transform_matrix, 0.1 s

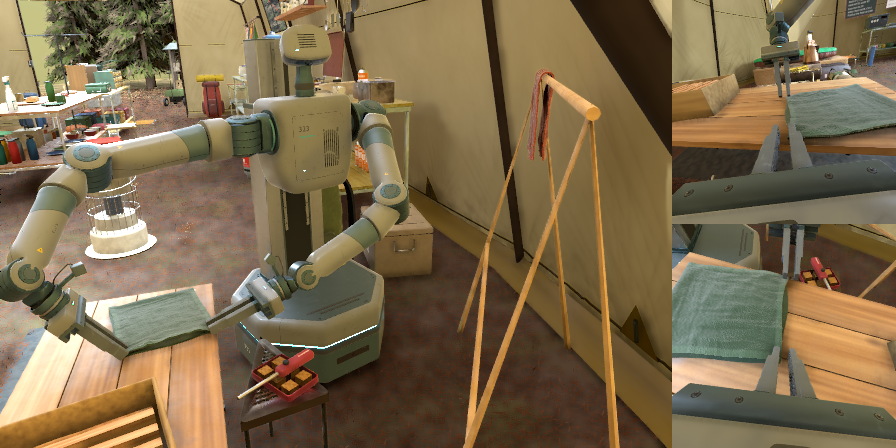R 372 -712 475, 10 57 -82, 99 -17 0, 16. L 400 -505 473, -9 -96 -26, -100 9 0, 16. Camera 1395 -798 1084, -78 52 -34, 57 82 -4
right matrix: 0.142 0.985 0.097 0.372 0.806 -0.172 0.566 -0.712 0.575 -0.003 -0.818 0.475; gripper: 0.016
left matrix: -0.025 -0.996 -0.088 0.400 -0.260 0.092 -0.961 -0.505 0.965 -0.001 -0.261 0.473; gripper: 0.016

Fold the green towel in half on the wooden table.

right matrix: 0.143 0.985 0.098 0.371 0.806 -0.173 0.566 -0.710 0.574 -0.002 -0.819 0.483
left matrix: -0.026 -0.996 -0.087 0.400 -0.260 0.091 -0.961 -0.504 0.965 -0.002 -0.261 0.482
